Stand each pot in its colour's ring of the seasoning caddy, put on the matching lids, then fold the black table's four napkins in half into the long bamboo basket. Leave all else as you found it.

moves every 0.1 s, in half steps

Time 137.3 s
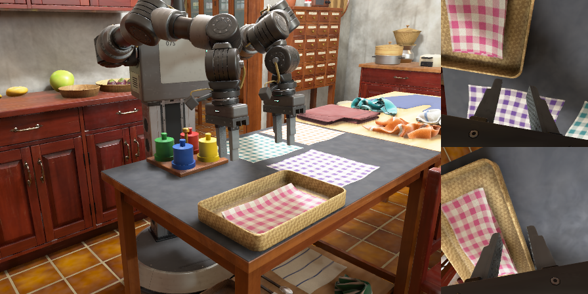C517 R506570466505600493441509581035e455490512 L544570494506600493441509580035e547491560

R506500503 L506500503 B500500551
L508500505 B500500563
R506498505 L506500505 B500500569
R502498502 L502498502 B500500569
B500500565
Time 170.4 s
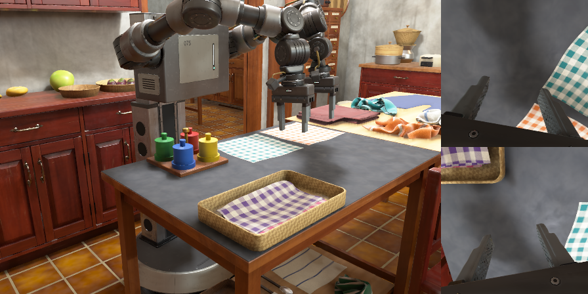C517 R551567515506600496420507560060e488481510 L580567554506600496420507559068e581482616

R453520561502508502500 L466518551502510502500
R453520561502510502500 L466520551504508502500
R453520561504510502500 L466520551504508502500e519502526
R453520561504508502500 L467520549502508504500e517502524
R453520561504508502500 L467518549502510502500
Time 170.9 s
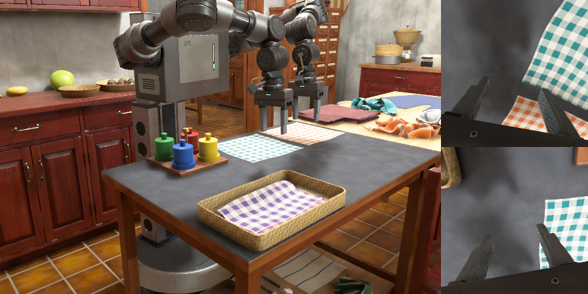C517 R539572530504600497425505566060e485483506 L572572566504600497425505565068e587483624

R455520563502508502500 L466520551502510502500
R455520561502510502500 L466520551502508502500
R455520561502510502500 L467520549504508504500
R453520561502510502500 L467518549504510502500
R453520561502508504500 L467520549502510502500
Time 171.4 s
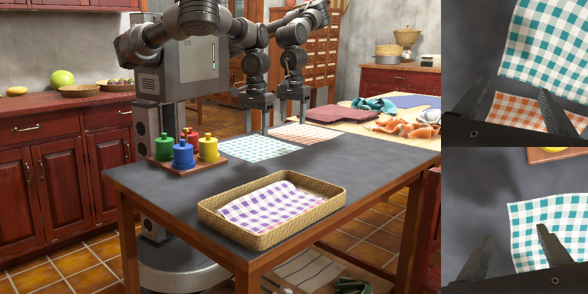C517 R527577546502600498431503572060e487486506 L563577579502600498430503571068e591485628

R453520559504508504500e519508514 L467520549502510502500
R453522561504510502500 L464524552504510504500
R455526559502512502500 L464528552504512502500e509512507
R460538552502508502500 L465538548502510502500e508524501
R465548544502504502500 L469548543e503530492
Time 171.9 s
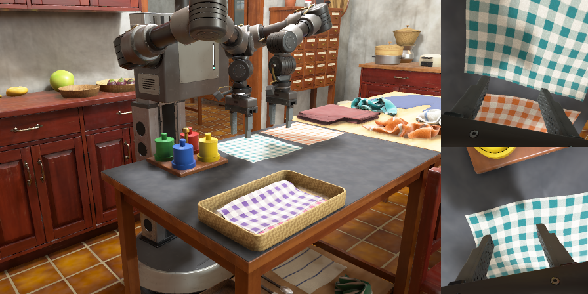C517 R516584560500600499437501578060e493490510 L554584591500600500437501578068e593489630

R474554533502502500500 L476554532e503540488
R481552524500502500500 L484548520500502500500
R489538513 L491534511
R493524507 L495520508
R496510504 L496510502
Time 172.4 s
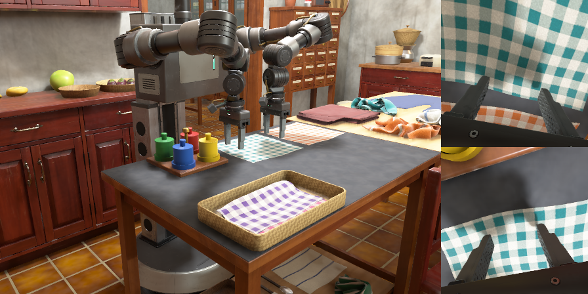C517 R512595566500600500438500578060e498499513 L551594596500600500438500578068e594497628

R498504502 L498504500
hold
hold
hold
R500502500 L500502500
R498508500500502500500 L500506500
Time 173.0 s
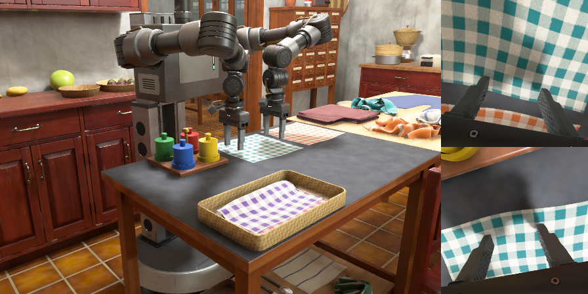C517 R511595566500600500438500578060e498500513 L550594596500600500438500578068e594498628

R498512500 L498510500502502500500
R498512500 L498512498
R500512498 L500512498500502500500
R500512500500502500500 L500510498
R500512500 L500508500
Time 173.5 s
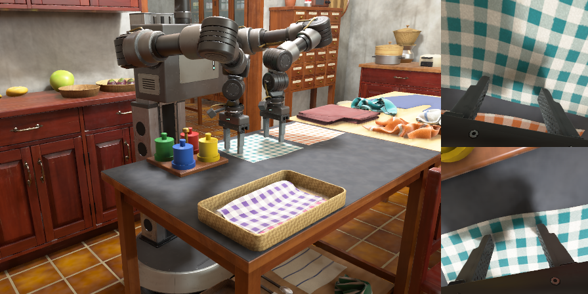C517 R511599566500600500439500579060e499503513 L550597596500600500439500579068e594500627

R498510500 L500508500
L500506500
hold
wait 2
R498504500500500500497
hold
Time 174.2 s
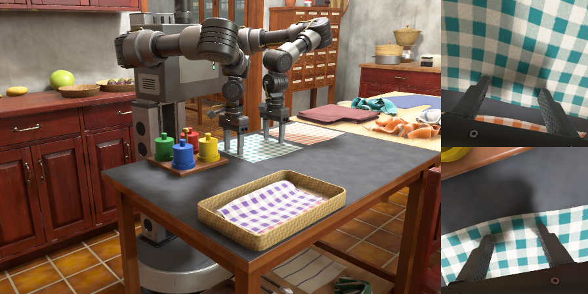C517 R511599566500600500439500579060e499504513 L550598596500600500439500579068e594501627

hold
R500504500500500500497
hold
R500504498500500500497
hold
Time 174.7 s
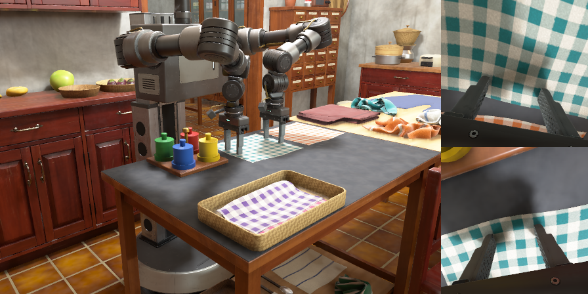C517 R511599566500600500439500579054e499504513 L550598596500600500439500579068e594501627

R500504500500500500497
hold
R500504500500500500497
hold
R500504500500500500497
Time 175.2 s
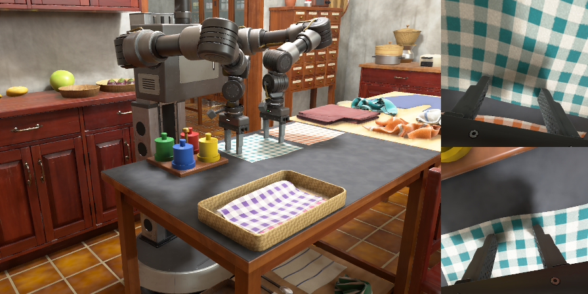C517 R511599566500600500439500579048e499504513 L550598596500600500439500579068e594501627

hold
R500504500502500500497
hold
R500504500500500500497
hold
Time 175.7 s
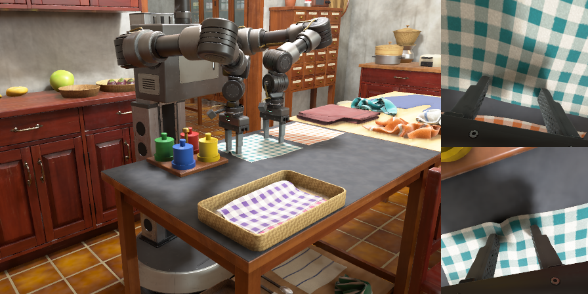C517 R511599565500600500439500579043e499504513 L550598596500600500439500579068e594501627

R498504500500500500497
hold
R500504500500500500497
hold
R500504500500500500497
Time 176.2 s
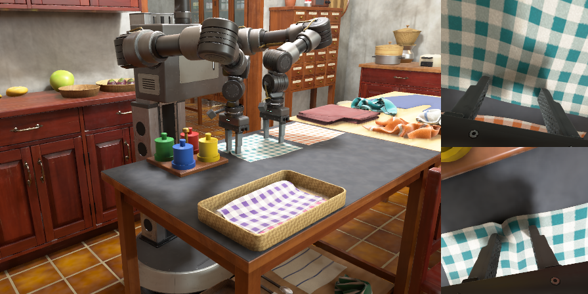C517 R511599566500600500439500579037e499504513 L550598596500600500439500579068e594501627

hold
R500504500500500500497
hold
R500504500500500500497
hold
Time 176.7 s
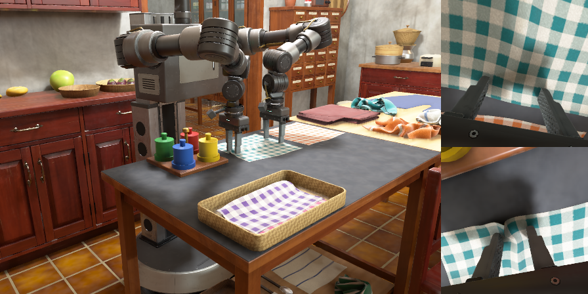C517 R511599566500600500439500579033e499504513 L550598596500600500439500579068e594501627

R500504498502500498497
hold
R500504500500500500497
hold
R498504500500500500497
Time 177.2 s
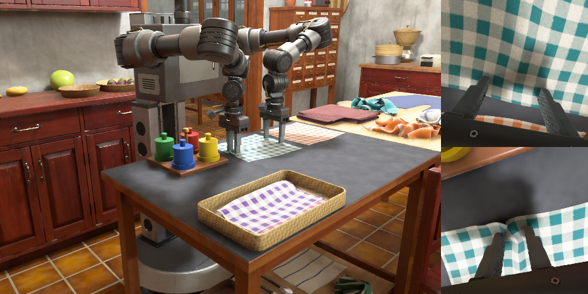C517 R511599566500600500439500579027e499504513 L550598596500600500439500579068e594501627

hold
R500504500500500500497
hold
R500504500500500500497
hold
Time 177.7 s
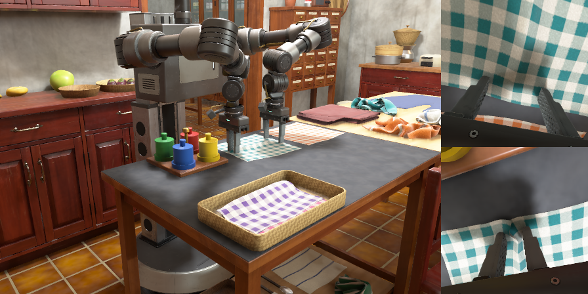C517 R511599566500600500439500579023e499504513 L550598596500600500439500579068e594501627

R500504498500502500497
hold
R500504500500500500497
hold
R500504500500500500497
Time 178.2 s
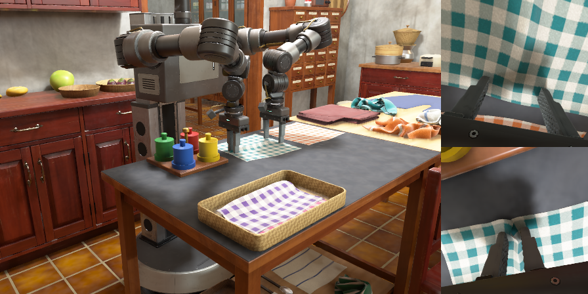C517 R511599566500600500439500580017e499504513 L550598596500600500439500579068e594501627

hold
R500504500500500500497
hold
R498504500500500500497
hold
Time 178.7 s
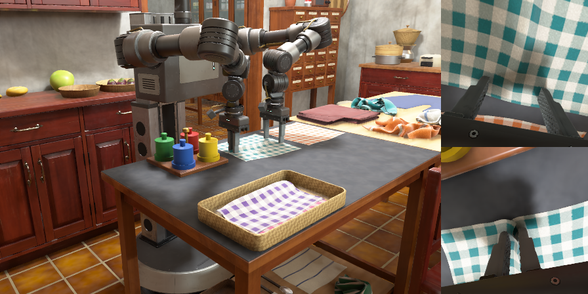C517 R511599566500600500439500580013e499504513 L550598596500600500439500579068e594501627

R498504500500500500497
hold
R500504498500500500497
hold
hold
L500504500
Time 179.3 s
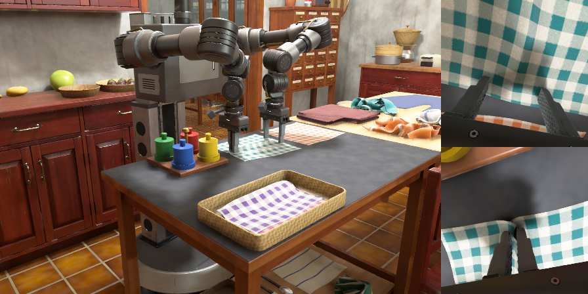C517 R511599566500600500439500580009e499504513 L550598596500600500439500579068e594501627

L500506500
L500508500
L500506498
L500504498
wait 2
L500504498500502500497
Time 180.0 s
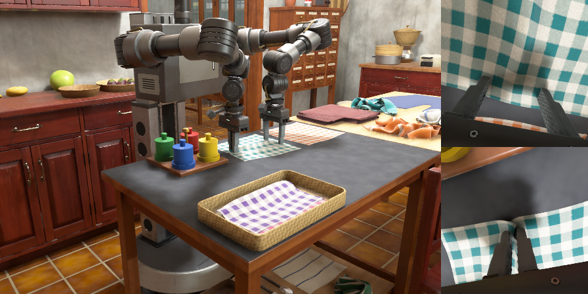C517 R511599566500600500439500580009e499504513 L550599596500600500439500579068e594502627

hold
hold
L500504498500500500497
hold
L500504500500500502497
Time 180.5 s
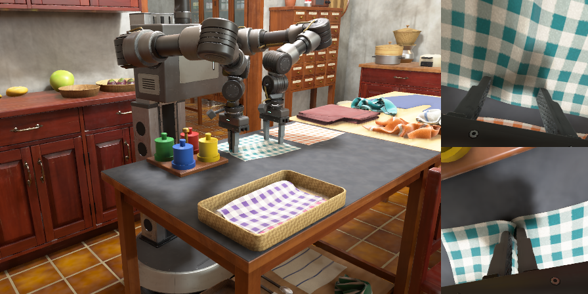C517 R511599566500600500439500580009e499504513 L550599596500600500439500580063e594502626

hold
L500504500500500500497
hold
L500504500500500500497
hold
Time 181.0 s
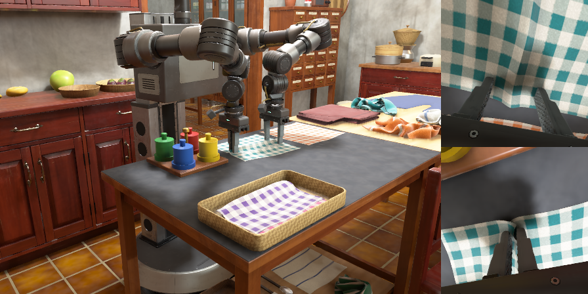C517 R511599566500600500439500580009e499504513 L550599596500600500439500580058e594502627

L500504500500500500497
hold
L500504498500500500497
hold
L500504500500500502497
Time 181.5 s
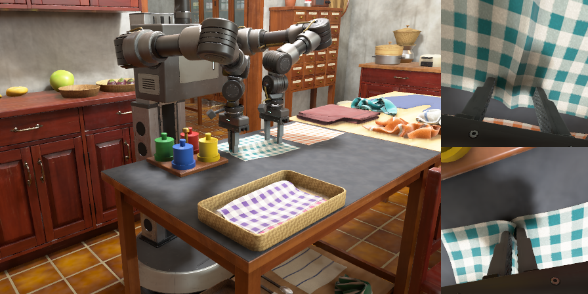C517 R511599566500600500439500580009e499504513 L550599596500600500439500580052e594502627

hold
L500504500500500500497
hold
L500504500500500500497
hold
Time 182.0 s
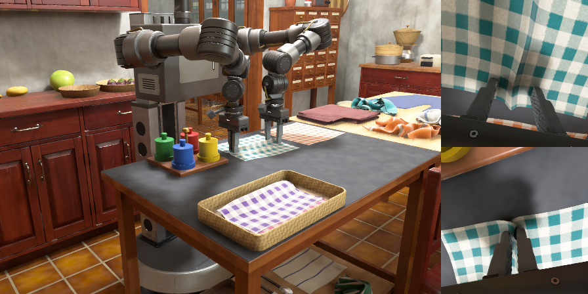C517 R511599566500600500439500580009e499504513 L550599596500600500440500580048e594502627

L502504500500500500497
hold
L502504498500500500497
hold
L500504500500500500497
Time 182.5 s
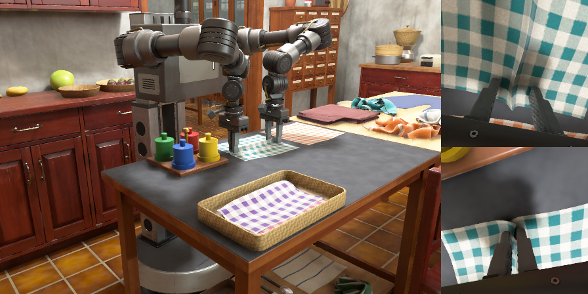C517 R511599566500600500439500580009e499504513 L550599596500600500440500580041e594502627

hold
L500504500500500500497
hold
L500504500500500500497
hold
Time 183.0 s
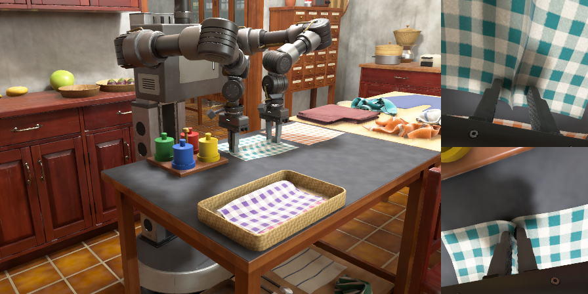C517 R511599566500600500439500580009e499504513 L550599596500600500440500580037e594502627

L502504498500500500497
hold
L500504500500498502497
L500504500
L500504500500500500497
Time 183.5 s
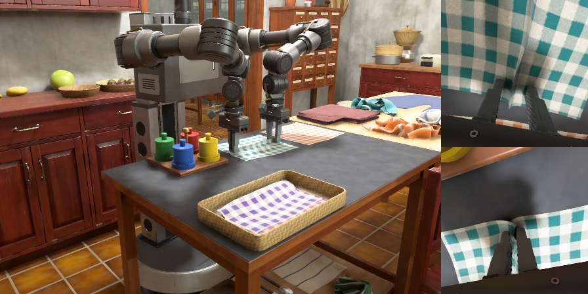C517 R511599566500600500439500580009e499504513 L550599596500600500439500579032e594502627

hold
L500504500500500500497
hold
L500504500500500500497
hold
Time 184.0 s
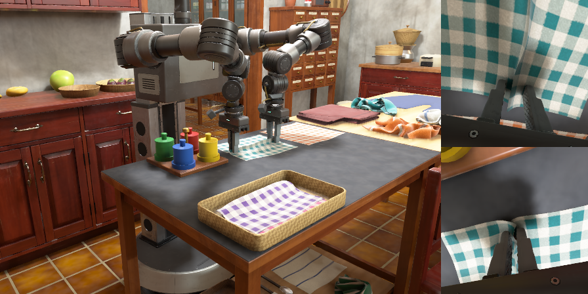C517 R511599566500600500439500580009e499504513 L550599596500600500439500580026e594502627

L500504500500500500497
hold
L502504500500500500497
hold
L502504500500500500497
